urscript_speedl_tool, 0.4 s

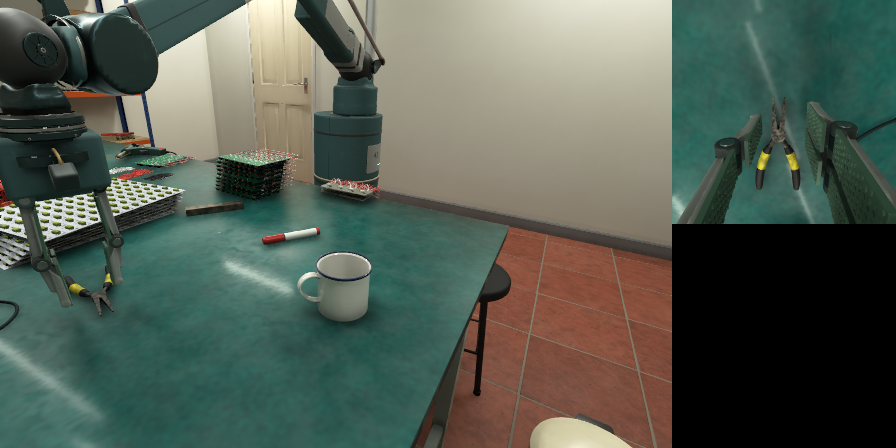R -366 283 445, 0 100 0, -74 0 -67, 54. Camera 346, 1 39 92, 100 -2 0

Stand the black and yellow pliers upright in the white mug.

speedl(in_tool([-0.008, -0.017, 0.080, 0.00, 0.00, 0.00]), a=5)
rq_move(172)
